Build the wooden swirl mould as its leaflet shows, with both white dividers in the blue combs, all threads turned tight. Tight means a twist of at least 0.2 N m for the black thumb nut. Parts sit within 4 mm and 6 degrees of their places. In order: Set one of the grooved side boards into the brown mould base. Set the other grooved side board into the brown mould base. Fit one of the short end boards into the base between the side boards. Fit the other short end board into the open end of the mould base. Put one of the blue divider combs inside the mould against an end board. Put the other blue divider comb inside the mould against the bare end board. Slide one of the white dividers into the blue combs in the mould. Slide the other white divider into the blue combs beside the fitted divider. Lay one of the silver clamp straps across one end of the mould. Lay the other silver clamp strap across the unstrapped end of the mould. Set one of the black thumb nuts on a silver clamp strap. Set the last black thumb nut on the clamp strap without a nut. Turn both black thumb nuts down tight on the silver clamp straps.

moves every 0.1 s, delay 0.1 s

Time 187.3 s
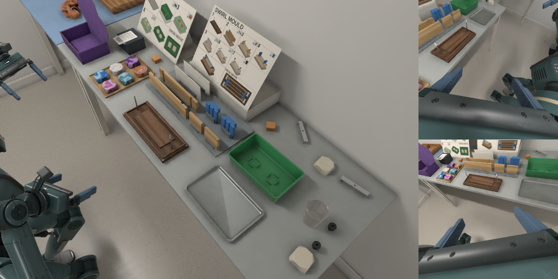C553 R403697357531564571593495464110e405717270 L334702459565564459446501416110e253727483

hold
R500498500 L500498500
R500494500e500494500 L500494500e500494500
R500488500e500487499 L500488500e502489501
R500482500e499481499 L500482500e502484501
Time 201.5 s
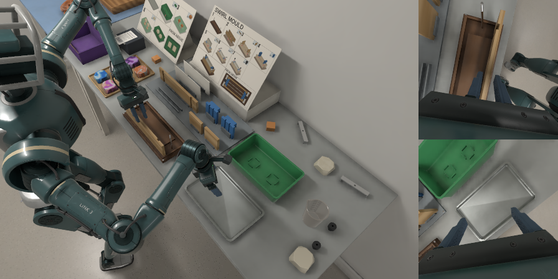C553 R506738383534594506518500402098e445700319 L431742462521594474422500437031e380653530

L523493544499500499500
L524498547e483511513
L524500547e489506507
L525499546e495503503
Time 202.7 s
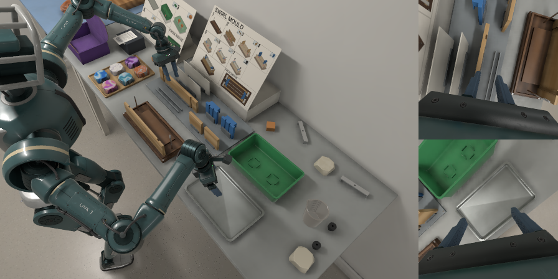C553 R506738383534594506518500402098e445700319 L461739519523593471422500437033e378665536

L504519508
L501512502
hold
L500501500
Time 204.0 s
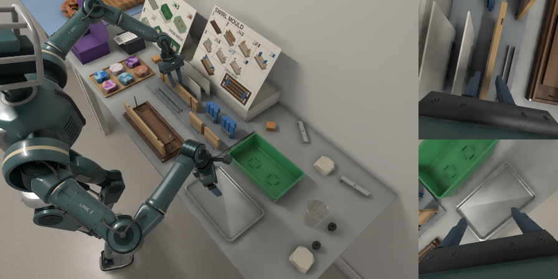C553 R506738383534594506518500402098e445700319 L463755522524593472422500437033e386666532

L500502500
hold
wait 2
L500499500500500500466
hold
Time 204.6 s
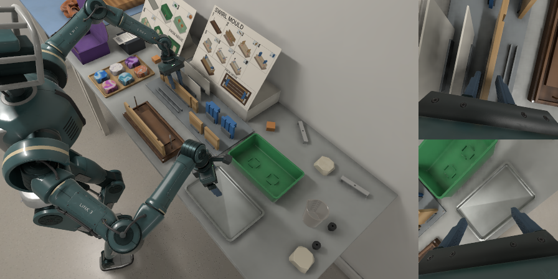C553 R506738383534594506518500402098e445700319 L463756522524593472422501437033e387665531

L500500500
hold
hold
hold
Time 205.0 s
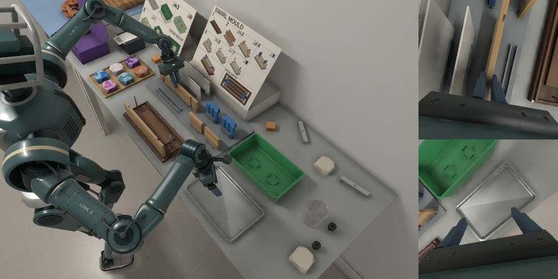C553 R506738383534594506518500402098e445700319 L463756522524593472422501437011e387665531

L500499500
L500493500
L500485500
L499470497
L497459492
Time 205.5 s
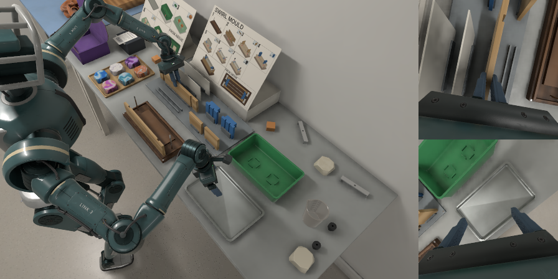C553 R506738383534594506518500402098e445700319 L463752522524593472422500437011e385661531

L494456480
L490462468500500501500e485474496
L487475457e487481497
L484489451500500501500e490489499
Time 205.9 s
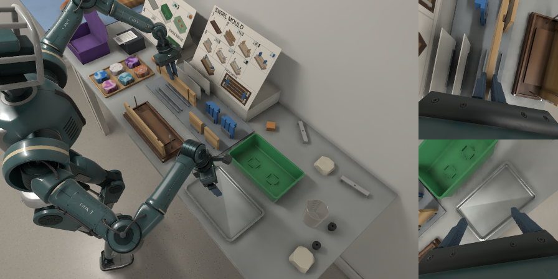C553 R506738383534594506518500402098e445700319 L459735512523593472422500437011e379650529

L483498448501500501500e495496500
L484502447e501497498
L484505447500500501500e507499495
L484509450e511503495
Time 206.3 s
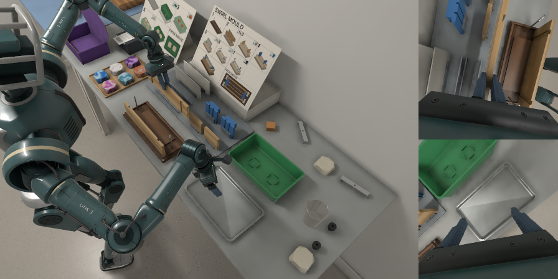C553 R506738383534594506518500402098e445700319 L452735489522594474422500437011e379648528

L487521460500500501500e516512498
L491530472e520513495
L496528485e517511495
L499519495e509511500
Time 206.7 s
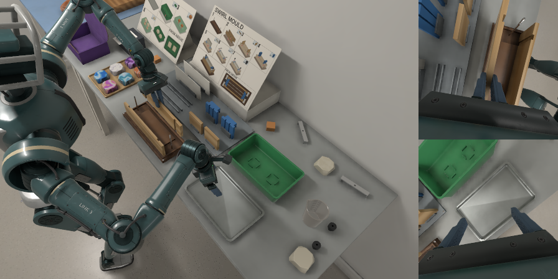C553 R506738383534594506518500402098e445700319 L447745474521594474422499437011e386653526

L499509500e503508502
hold
L500499500
hold
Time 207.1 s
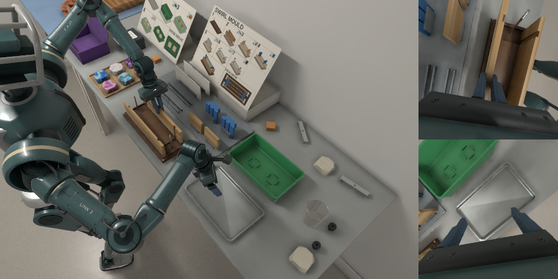C553 R506738383534594506518500402098e445700319 L447748473521594474422499437011e387655527

L500500500
L500503500
L501506500501500500500
L501508500
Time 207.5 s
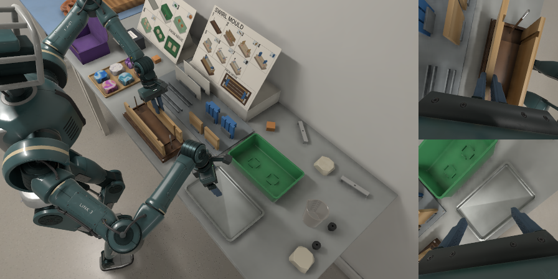C553 R506738383534594506518500402098e445700319 L447749473521594474422499437011e388655526

L501508499e504507501
L501506498499500499500
L501503499
L500503500498500498500
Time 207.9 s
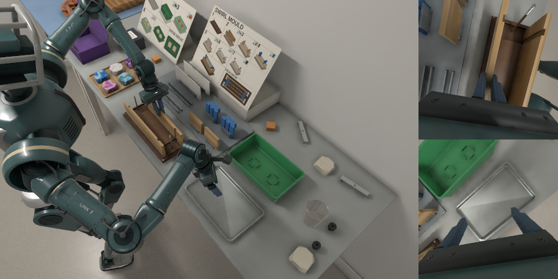C553 R506738383534594506518500402098e445700319 L448752473521594474422500437011e389657526

L499504501498500498500
L499504501
L500503501
hold
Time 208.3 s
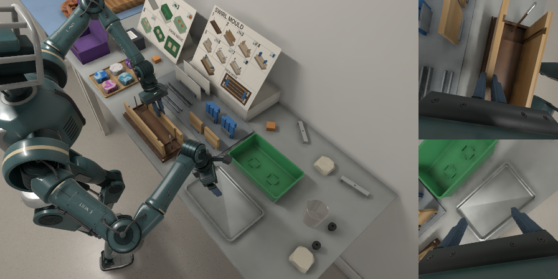C553 R506738383534594506518500402098e445700319 L448754473523593472422500437011e388658527

hold
L500501500500500500514
hold
hold
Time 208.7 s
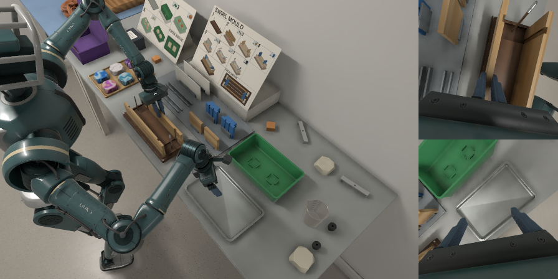C553 R506738383534594506518500402098e445700319 L448754473523593472422500437020e388659528

hold
L499499500
L499493500
L500486500
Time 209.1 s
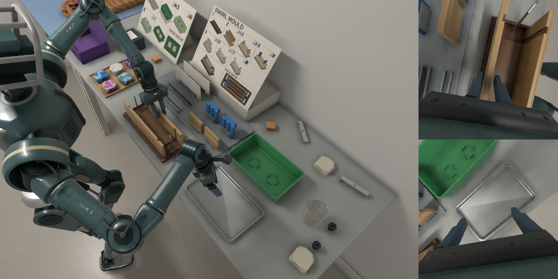C553 R506738383534594506518500402098e445700319 L447754473523593472422500437025e388658528

L500474500
L500465500
L500461500
L500463500
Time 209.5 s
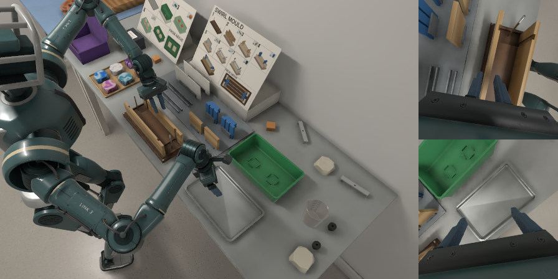C553 R506738383534594506518500402098e445700319 L447742473523593472422500437025e382652529

L500471500
L500481500
L501491500
L501497500
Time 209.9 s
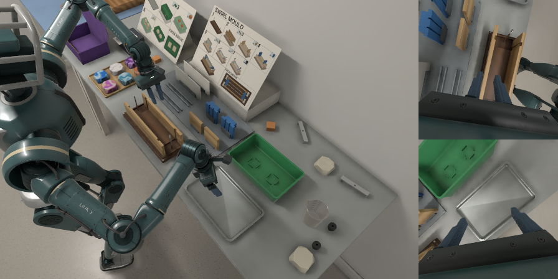C553 R506738383534594506518500402098e445700319 L447731473523593472422500437025e379649529

hold
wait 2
L500500503
L500498507501499500500
L500497513502498499500
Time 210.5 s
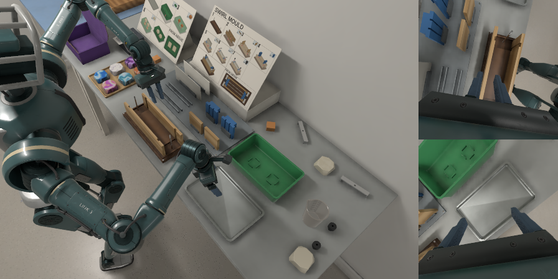C553 R506738383534594506518500402098e445700319 L447730474523593472422500437025e378649529

L500495518503496499500
L498494523503495499500
L498492527504495499500
L497491531504494498500e481492503
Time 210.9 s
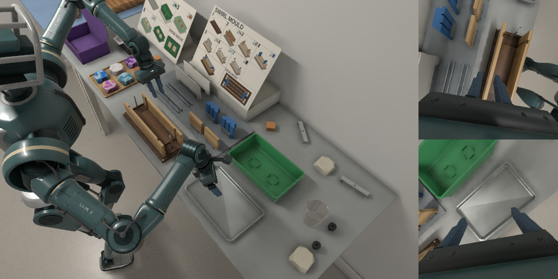C553 R506738383534594506518500402098e445700319 L447728482526594477426504433025e372648531

L496489535504493498500e478490502
L493488538504492498500e475492503
L491488541504491498500e473494504
L489487542504491498500e471496504
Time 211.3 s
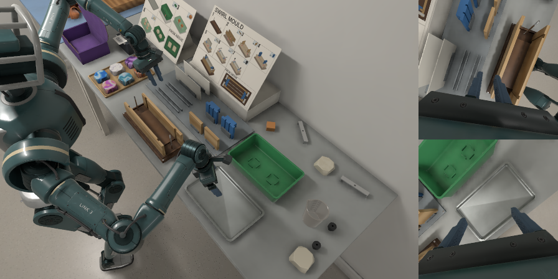C553 R506738383534594506518500402098e445700319 L445723498531594486434510425025e361645533

L486487542504491498500e469497504
L483487542503490498500e467500504
L481489540502489498500e466502504
L479491538501489498500e466506504
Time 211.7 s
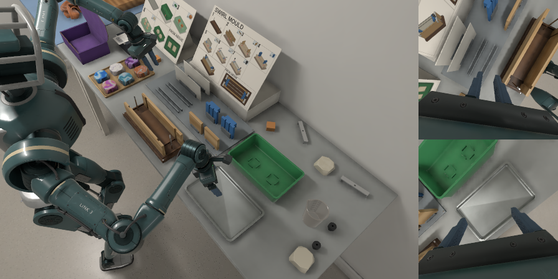C553 R506738383534594506518500402098e445700319 L438717516536593495446516417025e347645535

L477493536500490498500e465509504
L476496532498491498500e466512504
L477499527497491498500e468515504
L478503522496492498500e471519504
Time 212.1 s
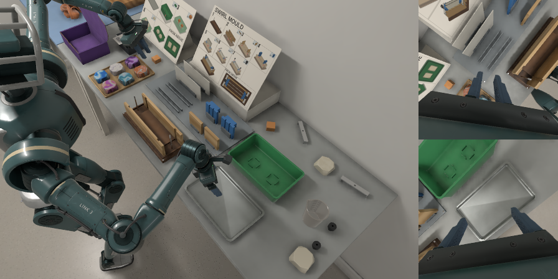C553 R506738383534594507518500402098e445700319 L428715531539592498459516410025e332650537

L480506517495494499500e474523505
L483509512494495499500e478525505
L486512506494496499500e482527505
L490513500493498498500e485530505
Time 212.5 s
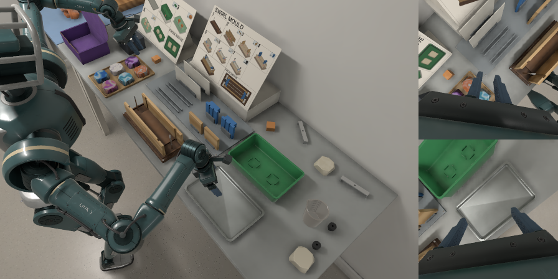C553 R506738383534594506518500402098e445700319 L420718538542590494468509406025e322662539

L494514494493500498500e490530505
L498515489493502499500e496531506
L502514485493504500500e501531507
L506513482494506499500e507530507
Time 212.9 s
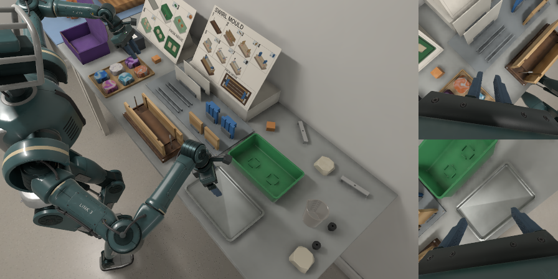C553 R506738383534594506518500402098e445700319 L418724535544588484467500406025e319675542

L508512479495507499500e509525506
L510510475495508500500e513523507
L511508474496509500500
L512506474498509500500
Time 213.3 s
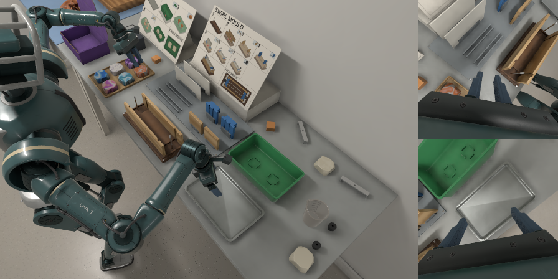C553 R506738383534594506518500402098e445700319 L422729525542586472457493410025e325685544

Re501500500 L512504474499510500500e520514505
L512502475500510500500e521508505
L512500474501511500500e523504505
L511500476502511500500e523505503
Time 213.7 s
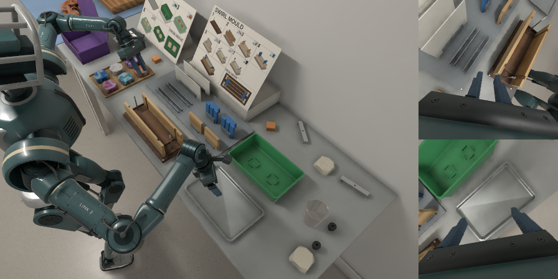C553 R506738383534594506518500402098e445700319 L427730514538586466444492418025e334690546

L508500480503510500500e522502502
L507499482503509501500e520499502
L506498484503509501500e518496502
L506498485504508501500e518496501
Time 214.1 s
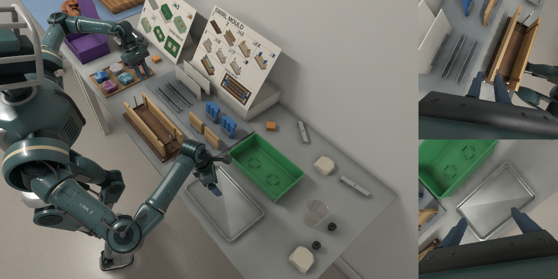C553 R506738383534594506518500402098e445700319 L430730506532588464433494426025e343690547

L505498488504507500500e516497500
L503498490504506500500e513495500
L502499492504505501500e512494500
L503499493503504501500e511495500
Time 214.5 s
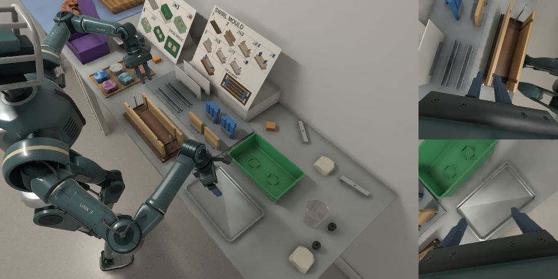C553 R506738383534594506518500402098e445700319 L432729501528590467426498433025e349688547

L502499495502504500500e507495500
L501499497502503500500
L501499498
hold
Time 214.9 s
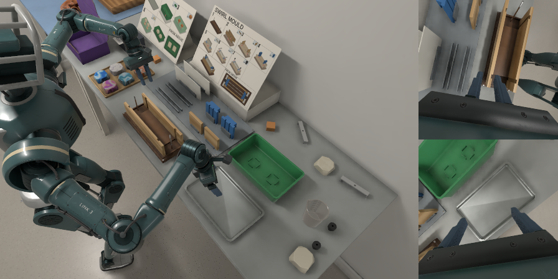C553 R506738383534594506518500402098e445700319 L433729499526592469422500437025e351686547

hold
hold
L505500496500500500508
L512501490
L524503482
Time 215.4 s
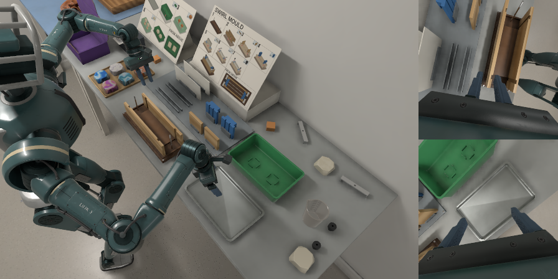C553 R506738383534594506518500402098e445700319 L435729497525592469422500437030e355686546

L535505476
L541506471e550499487
L544506468
L545504467
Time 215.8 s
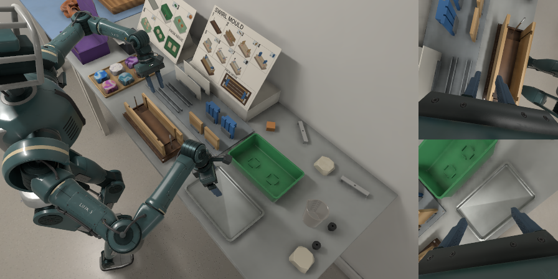C553 R506738383534594506518500402098e445700319 L450731487525592469422500437033e375687541

L545505467
L546506467500501499500
L546506467
L545505468
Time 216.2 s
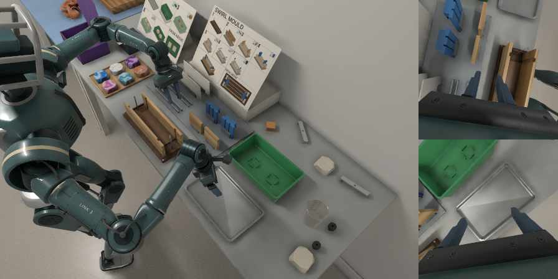C553 R506738383534594506518500402098e445700319 L469733472525592468422499438033e395688528

L545505468
L546505467
L545507468
L539514473
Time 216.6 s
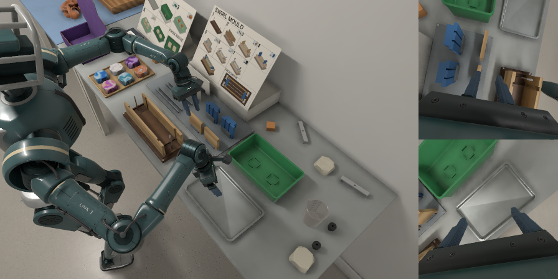C553 R506738383534594506518500402098e445700319 L489736458524592468422499438033e412689509

L530522479
L518523488
L507518496
L501510501
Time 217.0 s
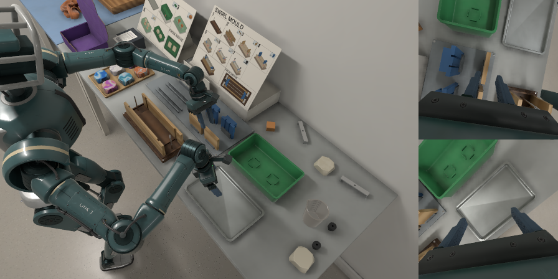C553 R506738383534594506518500402098e445700319 L500744450525592468422499438033e417693497

L500503501
hold
hold
L501504502
L501510503501499501500
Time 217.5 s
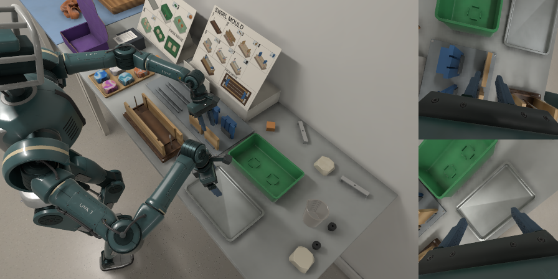C553 R506738383534594506518500402098e445700319 L500746450525591468422500438033e417694497

L501517503
L501521502
L501519501
L500513500
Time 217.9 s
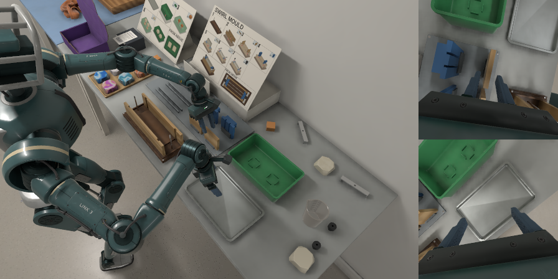C553 R506738383534594506518500402098e445700319 L500753452524592469422499437033e417698496

L500507500
hold
hold
hold
